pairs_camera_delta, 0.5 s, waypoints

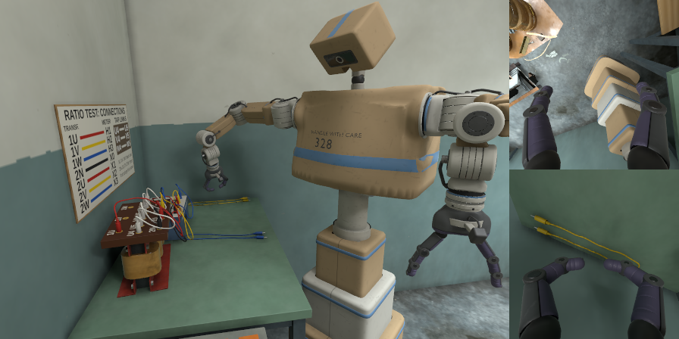R -194 102 1434, 4 76 64, -86 35 -36, 26, tips 0 -21 130, 0 21 130. L 400 213 563, 3 97 24, -96 -4 28, 126, tips 0 75 146, 0 -74 147. Base. Camera 531, -3 -97 -23

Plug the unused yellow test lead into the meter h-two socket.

R: position x=+48 y=+5 z=+47 rotation rx=+8.0 ry=+28.1 rz=+10.5 grip=-1 thumb thumb_x=+0 thumb_y=+0 thumb_z=+0 index index_x=+0 index_y=+0 index_z=+0 | base forward=+0 left=+0 turn_left=+0.0
